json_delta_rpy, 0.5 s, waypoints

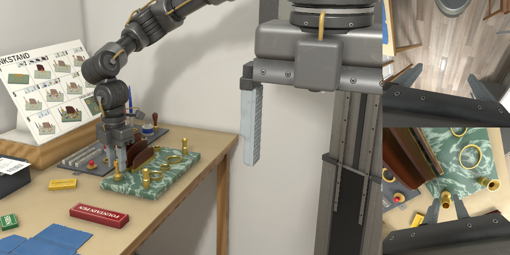R 407 -446 870, 0 0 -100, -29 96 0, 34. L 569 395 1233, 0 0 -100, -50 87 -1, 110. Base. Camera 858 633 1398, -52 -79 -34, -83 55 -1

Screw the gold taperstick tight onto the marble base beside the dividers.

{"right": {"position": {"x": -0.5, "y": 0.1, "z": 0.4}, "rotation": {"roll": 0.1, "pitch": 0.0, "yaw": 66.7}}, "left": {"position": {"x": 0.7, "y": -1.0, "z": -0.3}}, "base": {"forward": 0.2, "left": 0.0, "turn_left": 0.0}}
